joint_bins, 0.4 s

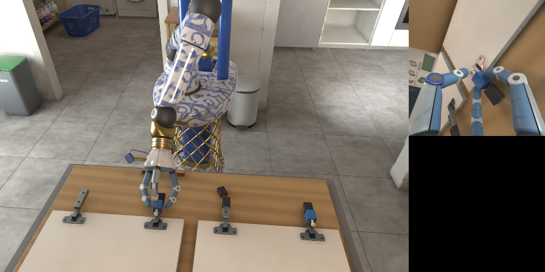R joints -40 45 -36 118 -25 -33 -137, 649 99 867, 77 13 -63, -62 -10 -78, 39, tips 0 -26 146, 23 13 146, -26 14 146. Torso joints 504. Base. Camera 1161 354 1549, -76 -18 -62, -23 97 0

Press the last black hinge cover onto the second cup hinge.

128 123 128 129 125 132 129 74 128 124 128 131 130 128 127 129 128 128 128 128 128
